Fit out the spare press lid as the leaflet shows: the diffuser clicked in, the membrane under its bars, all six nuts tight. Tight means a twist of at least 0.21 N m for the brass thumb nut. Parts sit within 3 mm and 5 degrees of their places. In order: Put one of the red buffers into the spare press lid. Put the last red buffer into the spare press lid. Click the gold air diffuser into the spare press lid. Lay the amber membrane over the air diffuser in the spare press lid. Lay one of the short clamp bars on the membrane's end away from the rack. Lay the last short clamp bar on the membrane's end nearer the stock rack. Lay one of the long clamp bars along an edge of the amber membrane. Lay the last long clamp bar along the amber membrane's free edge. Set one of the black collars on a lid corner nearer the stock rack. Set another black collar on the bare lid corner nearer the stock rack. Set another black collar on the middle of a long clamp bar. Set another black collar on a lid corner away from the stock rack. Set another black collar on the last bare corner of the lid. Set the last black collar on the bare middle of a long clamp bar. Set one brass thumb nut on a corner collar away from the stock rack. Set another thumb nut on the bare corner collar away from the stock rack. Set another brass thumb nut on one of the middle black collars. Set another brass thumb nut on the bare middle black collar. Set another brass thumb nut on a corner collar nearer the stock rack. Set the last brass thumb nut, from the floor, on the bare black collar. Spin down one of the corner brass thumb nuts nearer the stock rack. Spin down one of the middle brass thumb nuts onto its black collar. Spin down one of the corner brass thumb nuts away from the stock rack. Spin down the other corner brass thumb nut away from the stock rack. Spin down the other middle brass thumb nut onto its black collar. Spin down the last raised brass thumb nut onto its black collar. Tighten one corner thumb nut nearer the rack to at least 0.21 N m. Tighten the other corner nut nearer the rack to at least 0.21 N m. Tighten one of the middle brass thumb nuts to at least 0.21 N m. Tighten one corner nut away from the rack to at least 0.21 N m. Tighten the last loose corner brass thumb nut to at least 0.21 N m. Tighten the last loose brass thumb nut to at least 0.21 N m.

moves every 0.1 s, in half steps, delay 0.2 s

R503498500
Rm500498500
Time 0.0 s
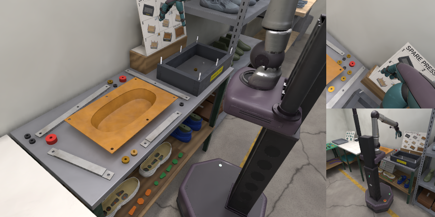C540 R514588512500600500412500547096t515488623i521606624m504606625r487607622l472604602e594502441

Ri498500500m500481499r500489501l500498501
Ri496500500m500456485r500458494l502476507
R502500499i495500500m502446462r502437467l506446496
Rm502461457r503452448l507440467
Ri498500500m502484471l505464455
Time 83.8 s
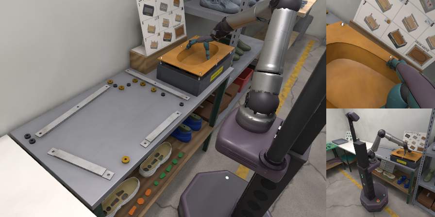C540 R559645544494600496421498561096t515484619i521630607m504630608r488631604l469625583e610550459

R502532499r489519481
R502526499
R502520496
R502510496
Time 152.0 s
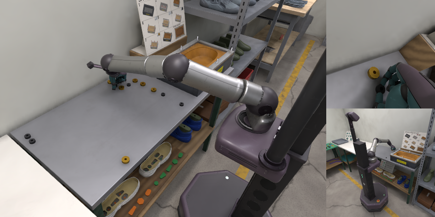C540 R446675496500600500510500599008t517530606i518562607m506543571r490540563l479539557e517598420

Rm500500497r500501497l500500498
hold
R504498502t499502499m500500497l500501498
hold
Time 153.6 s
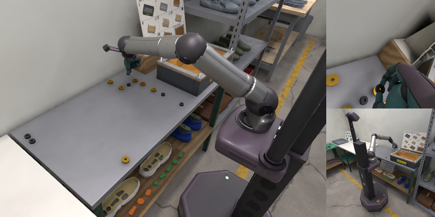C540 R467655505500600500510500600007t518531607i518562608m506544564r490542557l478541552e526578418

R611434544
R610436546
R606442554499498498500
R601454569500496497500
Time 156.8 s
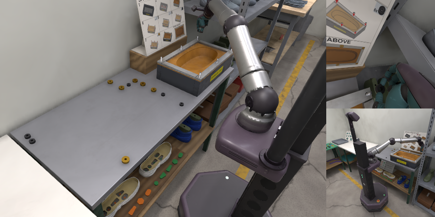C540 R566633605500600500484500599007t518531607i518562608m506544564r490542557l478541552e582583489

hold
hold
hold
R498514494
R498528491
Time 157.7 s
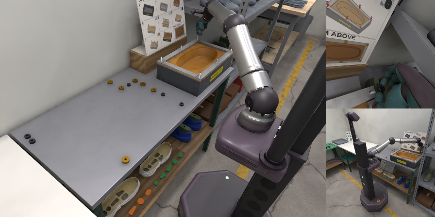C540 R565638603500600500484500599008t519530607i519561607m506544564r490542557l478541552e581582488

hold
hold
hold
hold
R503498497
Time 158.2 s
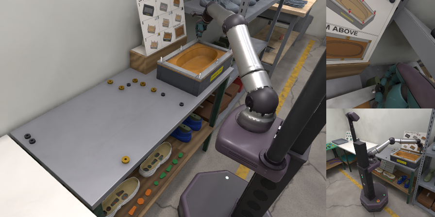C540 R565640603500600500484500599008t519530607i519561607m506544564r490542557l478541552e581582488

R503502497
R503506497
R500510497
R500512497
R500512497
R500510497
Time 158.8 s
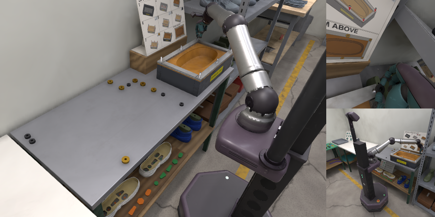C540 R565642603500600500484500599008t519530607i519561607m506544564r490542557l478541552e581582488

R500510497
R500510497
R500510497
R500510497
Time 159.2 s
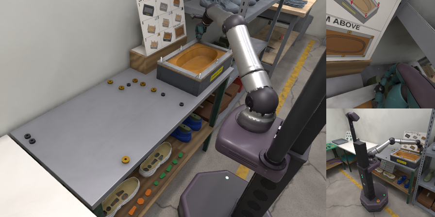C540 R565644603500600500484500599008t519530607i519561607m506544564r490542557l478541552e581582489

R500510497
R500510497
R500508497
hold
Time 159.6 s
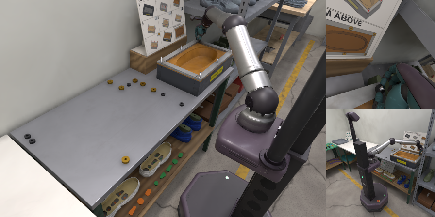C540 R565647603500600500484500599008t519530607i519561607m506544564r490542557l478541552e580583489

hold
hold
Ri500496498
Rt500501500i500499500
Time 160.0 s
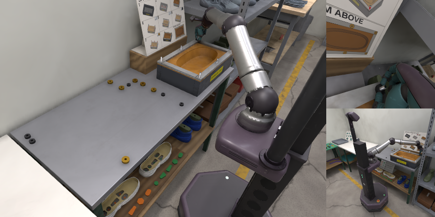C540 R565647603500600500484500599008t518530607i519562607m506544564r490542557l478541552e580583489

R500496497t500499500i500501500
R499490496
R497470487t500496501i500502500
R489450472500498500500t500495500i500505499e488468476
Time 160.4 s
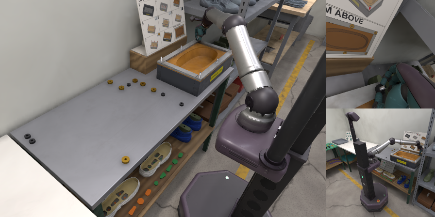C540 R565647603500600500484500599009t518530607i518563608m506544564r490542557l478541552e580583489

R475452440500496500500t499494500i499508500m500499505r500500503l500500502e478436450
R459470406500494500500i499506499m500500506r500498506l501497503e472414427
R448486384500494500500i499503500m500500506l501498505e472404411
R446496375500492500500t499500499i499500500m500500505r500500503l500500503e476412407
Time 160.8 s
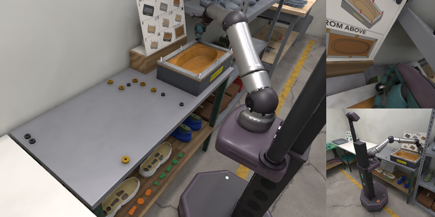C540 R562641597500600500483500599018t518524607i518570608m507544567r490542559l478541553e579577485

R446498375500492500500r500500502l500500503
R446500375497492500500i500499500m500500502r500500502
R446498375497492500500l501500502
R446498375499492498500r500499501
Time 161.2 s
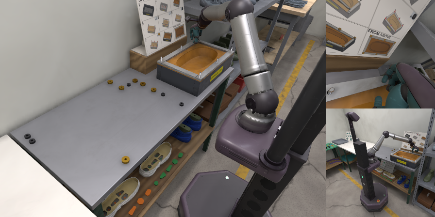C540 R552640576500600501478499598019t517523606i517571608m506544573r490541564l478539558e574561468

R446498375500492500500m500500501
R446498375500492500500
R446500378
R446500378497494500500
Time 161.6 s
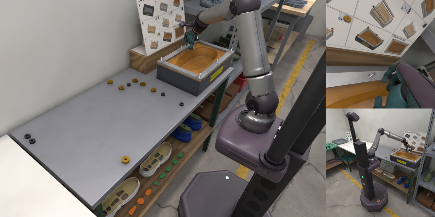C540 R542640554500600501474499597019t517523606i517571607m506544574r490540566l479539559e573551452

R446500378497492500500
R447498377500492500500
R447498377500492500500
R447500377500492500500
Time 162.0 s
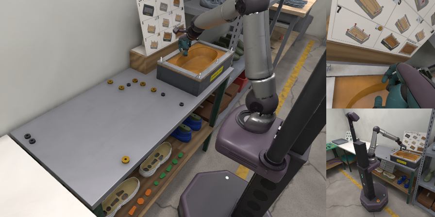C540 R533640532500600500470500595019t517523606i517571607m506544574r490540566l479539559e572545437

R447510379499492498500
R448522381499492498500
R451542387497492500500
R453556393498492501500
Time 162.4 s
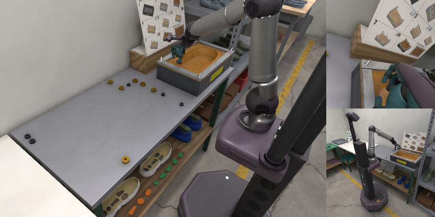C540 R523641511500600501465499594019t517523606i517571607m506544574r490540566l479539559e574542423

R456566396500492500500
R458570402500494500500
R468570422500494500500
R479564447
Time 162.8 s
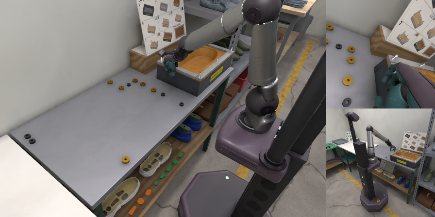C540 R514651492500600500461500592019t517523606i517571607m506544574r490540566l479539559e570543414

R491542474
R498520488
hold
hold
